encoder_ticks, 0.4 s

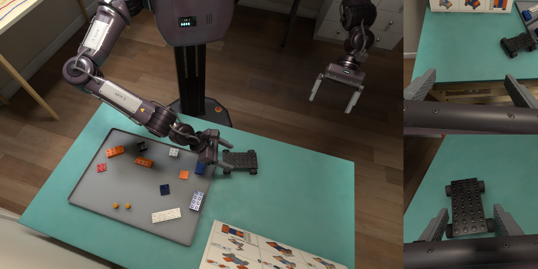R joints 66 36 -83 88 -36 6 -120, 562 34 74, 22 75 -63, 96 -28 1, 72. L joints 22 113 -43 114 -12 25 -96, 493 391 200, 61 -46 -64, -61 -80 0, 110. Torso joints 680. Base. Camera 883 -130 807, -50 10 -86, 20 98 0
2805,2460,1099,3054,1642,2112,685,72,2294,3333,1553,3341,1911,2336,953,110,680,0,0,2048

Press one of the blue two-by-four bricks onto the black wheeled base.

2769,2614,1120,3158,1669,2095,703,76,2293,3332,1554,3339,1911,2337,952,110,680,0,0,2048
